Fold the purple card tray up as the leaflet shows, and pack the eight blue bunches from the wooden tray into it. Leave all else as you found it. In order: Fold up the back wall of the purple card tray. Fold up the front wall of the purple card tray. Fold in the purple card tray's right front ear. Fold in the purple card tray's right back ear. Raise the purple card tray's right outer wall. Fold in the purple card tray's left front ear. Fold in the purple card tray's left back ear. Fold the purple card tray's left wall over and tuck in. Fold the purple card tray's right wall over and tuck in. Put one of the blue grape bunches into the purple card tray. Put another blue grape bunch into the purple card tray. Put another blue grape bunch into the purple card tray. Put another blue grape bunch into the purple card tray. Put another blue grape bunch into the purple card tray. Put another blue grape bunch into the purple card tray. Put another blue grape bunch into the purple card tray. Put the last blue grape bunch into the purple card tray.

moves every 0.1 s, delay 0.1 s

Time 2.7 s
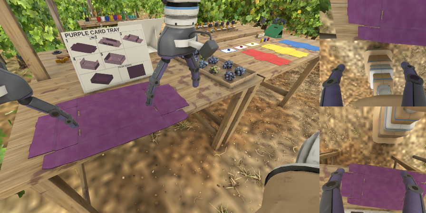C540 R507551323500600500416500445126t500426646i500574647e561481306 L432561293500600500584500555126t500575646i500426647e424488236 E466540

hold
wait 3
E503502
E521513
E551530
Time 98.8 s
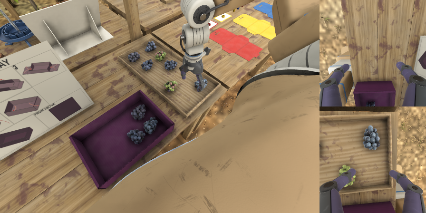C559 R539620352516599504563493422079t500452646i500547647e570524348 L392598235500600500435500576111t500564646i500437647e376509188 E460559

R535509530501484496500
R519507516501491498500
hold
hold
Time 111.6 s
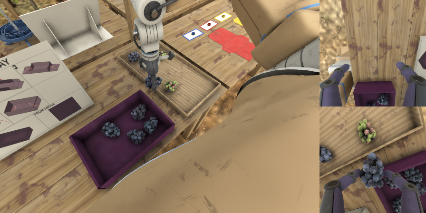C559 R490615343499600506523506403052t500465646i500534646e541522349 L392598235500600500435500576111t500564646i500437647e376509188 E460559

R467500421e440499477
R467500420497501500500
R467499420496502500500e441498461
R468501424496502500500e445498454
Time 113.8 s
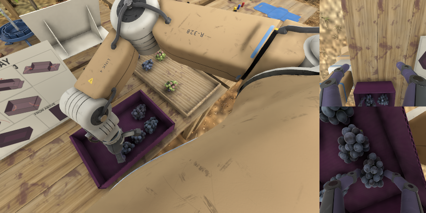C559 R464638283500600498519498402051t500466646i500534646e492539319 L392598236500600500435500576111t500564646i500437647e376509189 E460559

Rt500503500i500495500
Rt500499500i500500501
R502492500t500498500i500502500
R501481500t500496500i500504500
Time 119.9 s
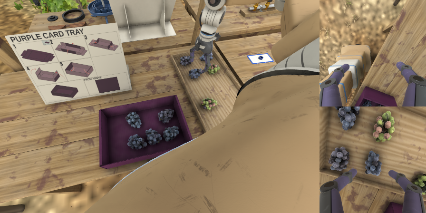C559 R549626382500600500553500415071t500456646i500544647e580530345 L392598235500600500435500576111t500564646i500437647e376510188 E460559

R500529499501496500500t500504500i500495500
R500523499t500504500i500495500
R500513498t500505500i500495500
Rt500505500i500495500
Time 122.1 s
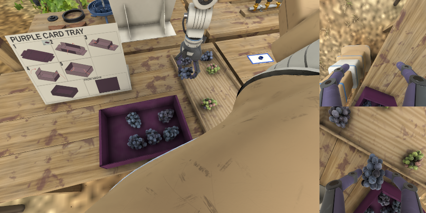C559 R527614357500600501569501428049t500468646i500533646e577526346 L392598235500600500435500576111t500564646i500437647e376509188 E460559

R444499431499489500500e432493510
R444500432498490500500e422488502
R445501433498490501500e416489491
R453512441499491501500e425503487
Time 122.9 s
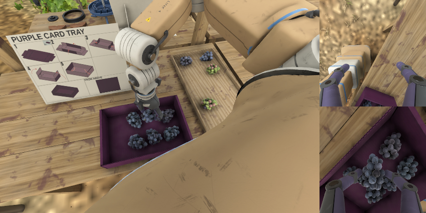C559 R490628314501600500584499446049t500468646i500533646e523529345 L392599236500600500435500576111t500564646i500437647e376510189 E460559

R503528500
R501513500
hold
R501499499
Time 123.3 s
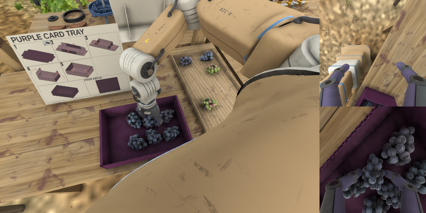C559 R489639314500600500584500446049t500468646i500533646e522540344 L392598235500600500435500576111t500564646i500437647e376509188 E460559

hold
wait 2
R502499500
R503499500
hold
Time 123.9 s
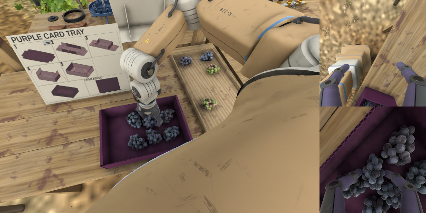C559 R490639314500600500584500446049t500468646i500533646e522540344 L392599235500600500435500576111t500564646i500437647e376509188 E460559

hold
hold
R501498500t500503499i500495499
R501496500t500501500i500499500
R501485500t500498500i500502500
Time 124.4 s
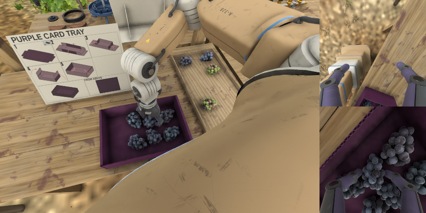C559 R490639314500600500584500446049t500467646i500533646e522540345 L392599235500600500435500576111t500564646i500437647e376509188 E460559

R502473501t500496500i500504500
R506461509500502500500t500489500i500510500
R512455521501504499500t500486500i500513500
R523468542503508499500i500510500
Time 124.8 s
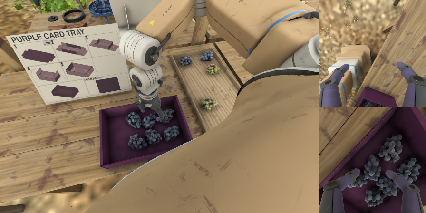C559 R491626317500600501583501445064t500459646i500540647e526532346 L392599235500600500435500576111t500564646i500437647e376510189 E460559

R533486561504512498500
R538496570504513498500e551494508
R539498572504514498500
R539499573505514498500
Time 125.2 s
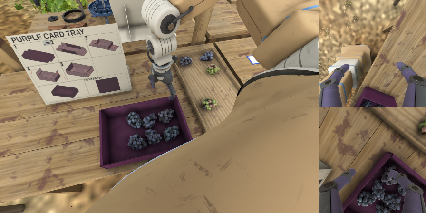C559 R505620343502600505573502431079t500452646i500548647e546525350 L392599235500600500435500576111t500564646i500437647e376510188 E460559

R538499571506513498500
R538499572506514498500
R537499570506514498500
R538499572506514498500e501502500
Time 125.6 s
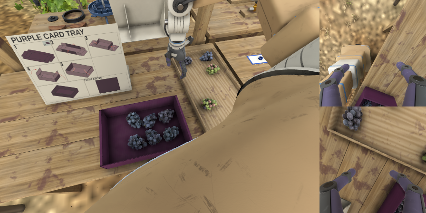C559 R521620373507599510557505418079t500452646i500548647e561526350 L392598235500600500435500576111t500564646i500437647e376510188 E460559

R536500570506513498500e489503501
R528504557506510499500e482511503
R520509540505507499500e483518503
R511507520503504499500e487515502
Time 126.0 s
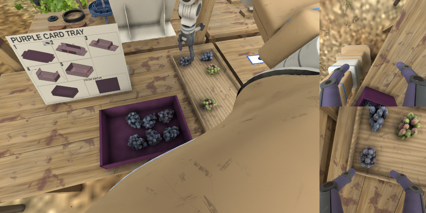C559 R536622400510598514542509410079t500452646i500548647e558530350 L392599235500600500435500576111t500564646i500437647e376510188 E460559

hold
hold
R499499498
R500502499t500506500i500495500
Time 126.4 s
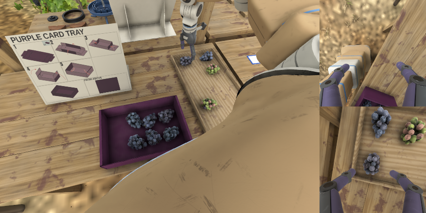C559 R537623403511598516540510409079t500452646i500548647e556532351 L392598235500600500435500576111t500564646i500437647e376509188 E460559

R502516501
R504529503i500495500
R504534504t500504500i500495500
R503529503t500504500i500495500
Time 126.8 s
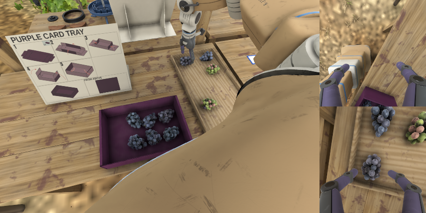C559 R539634405512598516540510409068t500458646i500542647e552539351 L392598235500600500435500576111t500564646i500437647e376509188 E460559

R502516501t500504500i500495500
Rt500499500i500495500
Rt500498500i500495500
Ri500495500
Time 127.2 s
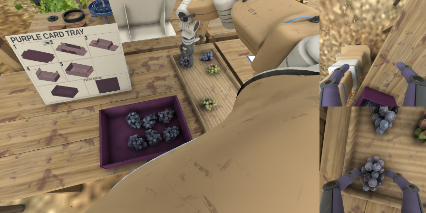C559 R539638406512598516540510409061t500460646i500537647e550543350 L392598235500600500435500576111t500564646i500437647e376509188 E460559

Ri500495500
Ri500495500
Ri500495500
Rt500501500i500499500
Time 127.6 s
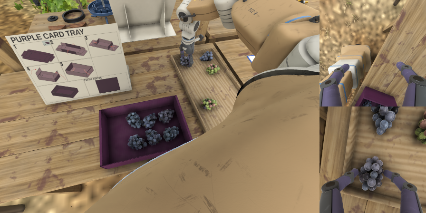C559 R539638406512598516540510409057t500458646i500532647e551543350 L392598235500600500435500576111t500564646i500437647e376509188 E460559

Rt500506500i500495499
Rt500509499i500491498
hold
Rt500507499i500488498
R500498497
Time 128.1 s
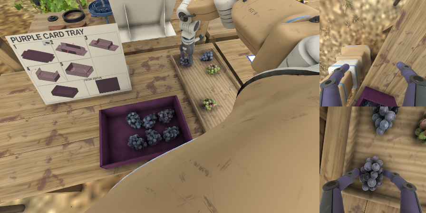C559 R539638406512598516540510409053t500462646i500531647e551543350 L392598235500600500435500576111t500564646i500437647e376509188 E460559

hold
hold
hold
R500479498
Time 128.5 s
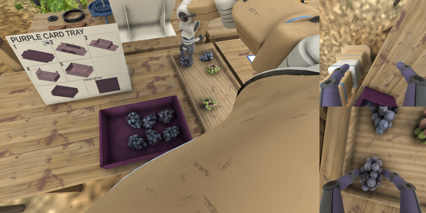C559 R539638406512598516540510409052t500462646i500530647e551543350 L392598235500600500435500576111t500564646i500437647e376509188 E460559

R499459496
R493446489
R485446478t500508499i500490497
R468464458499499501500
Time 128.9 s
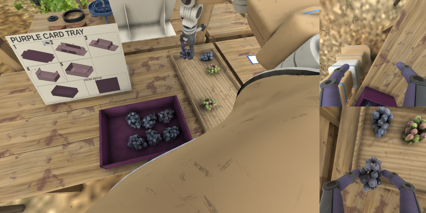C559 R535619401511598517540511409049t500463646i500528647e558530350 L392598235500600500435500576111t500564646i500437647e376509188 E460559

R452483441498498502500e497487499
R446495433498498502500e483491500
R444498430498499502500e469486499
R445499430498499502500e461489498
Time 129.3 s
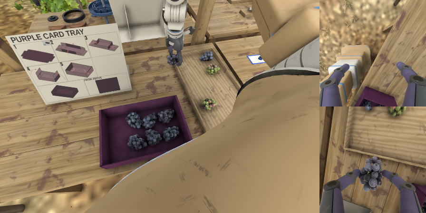C559 R516615379508598516542511410049t500463646i500529646e557525350 L392598235500600500435500576111t500564646i500437647e376509188 E460559

R446499430497498503500e454490495
R446499430497498503500e445492490
R446499430497499502500e440496485
R444500429497499503500e436495477
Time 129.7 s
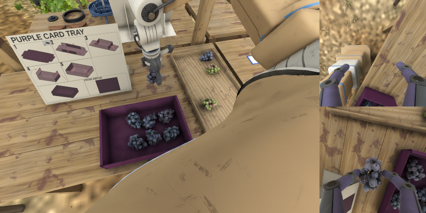C559 R489615347504599514544511411049t500463646i500529646e532520346 L392598235500600500435500576111t500564646i500437647e376509188 E460559

R445499431498498503500e437495470
R447499432498498503500e440502465
R448502432498498503500e443509460
R455512442e452517461
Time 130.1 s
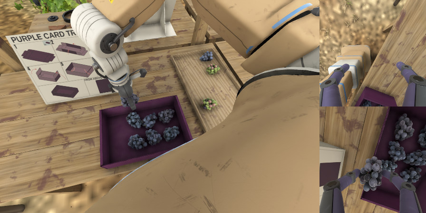C559 R468615321501599513545511412049t500463646i500529646e511519336 L392598235500600500435500576111t500564646i500437647e376509189 E460559

R465526454498499502500e463524466
R480539473e477533479
R494546491e489539490
R501540500e496532496
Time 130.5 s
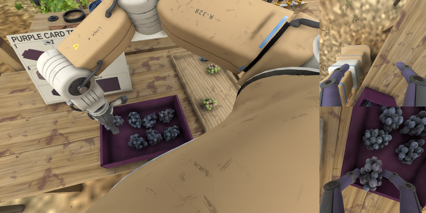C559 R455628305499599511546510412049t500464646i500529646e495529322 L392598236500600500435500576111t500564646i500437647e377509189 E460559

R502527502
R502513501
hold
hold
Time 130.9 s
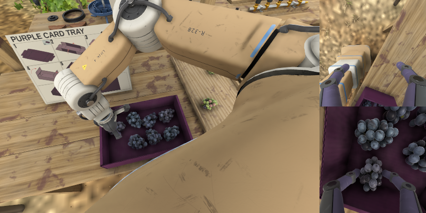C559 R454638305499599511546510412049t500463646i500529646e493538320 L392598235500600500435500576111t500564646i500437647e376509189 E460559

R502500501500500501500
hold
hold
R502499500t500505500i500492499
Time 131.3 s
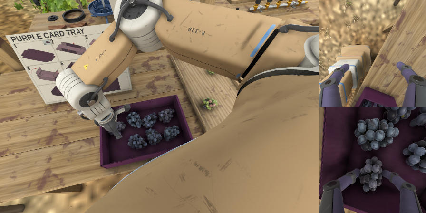C559 R454638305498599510546510412048t500463646i500529646e494538321 L392598236500600500435500576111t500564646i500437647e376509189 E460559

R502496500t500502500i500497500
R502485500t500499500i500501500
R503473501t500497500i500503500
R510460507501500499500t500495500i500504500
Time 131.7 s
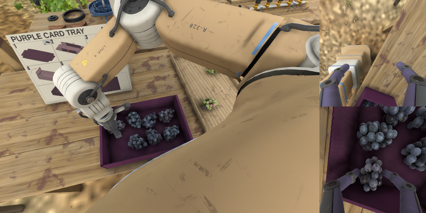C559 R455632305498599511546510412052t500462646i500531646e494534322 L392598236500600500435500576111t500564646i500437647e377509189 E460559

R519454517501499499500t500486500i500518500
R537468533502498498500t500491500i500516500
R554485549503497497500
R561496555504497496500e548490537
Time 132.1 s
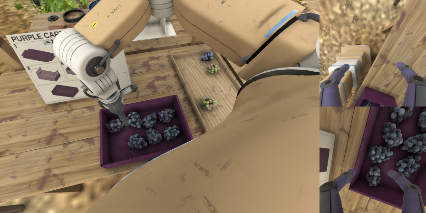C559 R466619316499599514548512413077t500451646i500545647e503525331 L392598236500600500435500576111t500564646i500437647e377509189 E460559

R561499555504497496500e550491531
R560499554504497496500e556493528
R561499554504497496500e559497523
R562499555504497496500e563497518
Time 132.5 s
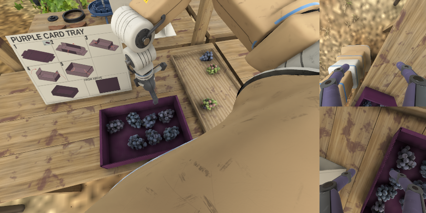C559 R492619339503598519553514416079t500451646i500547646e526521345 L392598235500600500435500576111t500564646i500437647e376509188 E460559

R563499556504497496500e564500512
R561499555504497496500e562502506
R561499555504497496500e560507500
R561499556505497496500e557513496
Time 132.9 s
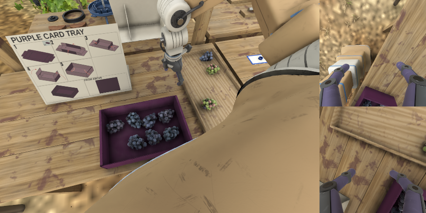C559 R518620363507597524558515420079t500451646i500547646e554521350 L392598235500600500435500576111t500564646i500437647e376510188 E460559

R562499556505497496500e554518492
R561498556505497496500e544515490
R561499555505497496500e536516489
R560498555505497497500e528515490
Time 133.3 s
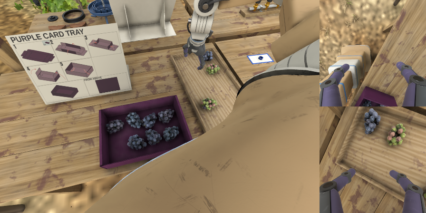C559 R545620387511595529562516423079t500451646i500547646e577527346 L392598235500600500435500576111t500564646i500437647e376510188 E460559

R559500553505497497500e518513493
R545506541505497497500
R530511529504498497500
R514508515
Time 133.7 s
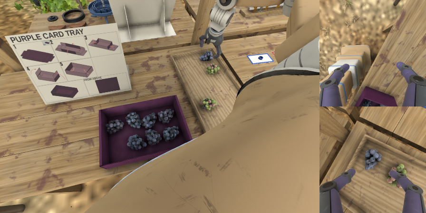C559 R568622407514593534566517427079t500451646i500547646e586532343 L392598235500600500435500576111t500564646i500437647e375509188 E460559

hold
hold
hold
hold
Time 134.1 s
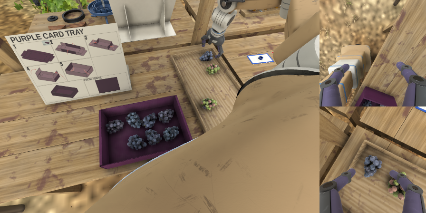C559 R570624410514592536566518427079t500451646i500547646e585534343 L392598235500600500435500576111t500564646i500437647e376509188 E460559

hold
R499498499
R498499499
hold
R499498499
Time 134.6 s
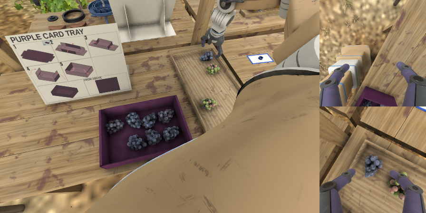C559 R569624410514592536566518427079t500451646i500547646e584534343 L392598235500600500435500576111t500564646i500437647e376509188 E460559

hold
hold
R498513504497498497500t500506500i500495500
R497528509494496495500
R498531510495496496500i500495500e464525511
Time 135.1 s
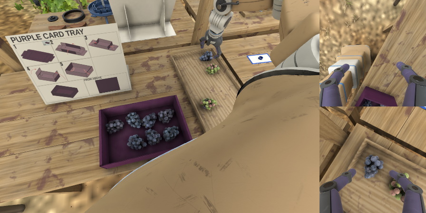C559 R569628412516593533568514428074t500454646i500545646e581535345 L392598235500600500435500576111t500564646i500437647e375509188 E460559

R502526508t500504500i500495500
R504515503t500504500i500495500
Rt500504500i500495500
R500498498t500505500i500495500
